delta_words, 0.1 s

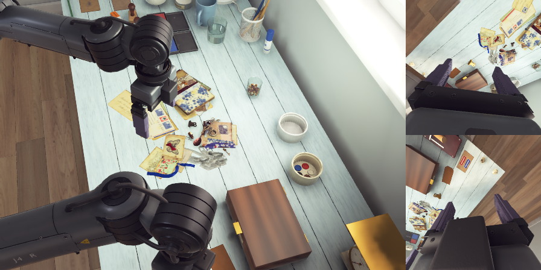R 2 674 221, 0 100 0, -49 0 -87, 94. L -65 691 567, 0 100 0, 49 0 87, 94. Base. Camera 1012, 4 80 60, 100 -5 0

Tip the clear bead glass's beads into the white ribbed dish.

R right 0 tipaway 0 L right 0 tipaway 0 B491536453
